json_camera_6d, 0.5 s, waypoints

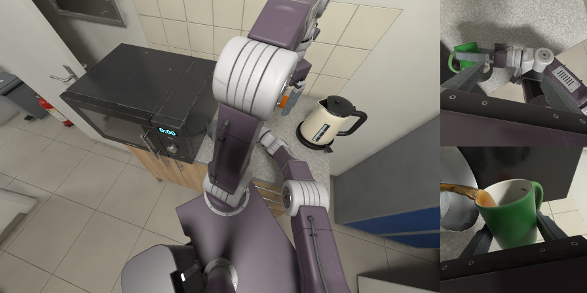R 75 -163 771, -58 -65 50, -7 -57 -82, 76. L 175 -153 537, 0 52 85, 45 76 -46, 110. Camera 711, 0 -52 -86
{"right": {"position": [0.075, -0.163, 0.771], "rotation": [-0.814, 0.507, -0.283, -0.069, -0.568, -0.820], "gripper": 0.076}, "left": {"position": [0.175, -0.153, 0.537], "rotation": [0.891, -0.389, 0.236, 0.455, 0.761, -0.463], "gripper": 0.110}}

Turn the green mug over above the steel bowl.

{"right": {"position": [0.059, -0.153, 0.753], "rotation": [-0.739, 0.671, 0.060, -0.347, -0.302, -0.888], "gripper": 0.066}, "left": {"position": [0.175, -0.153, 0.537], "rotation": [0.891, -0.389, 0.236, 0.455, 0.761, -0.462], "gripper": 0.110}}
